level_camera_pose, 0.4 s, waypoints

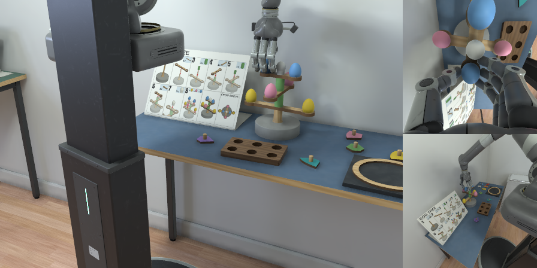R 240 411 1598, 0 100 -1, -44 -1 -90, 39, tips 0 -30 176, 30 24 177, 0 32 178, -30 24 177. Base. Camera 668, 0 39 92, 100 1 0
R560603649500600499456499410039t500500500i500500500m500500500r500500500 B500500500

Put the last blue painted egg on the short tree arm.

R560603649500600499456499410049t500494500i500506500m500505500r500506500
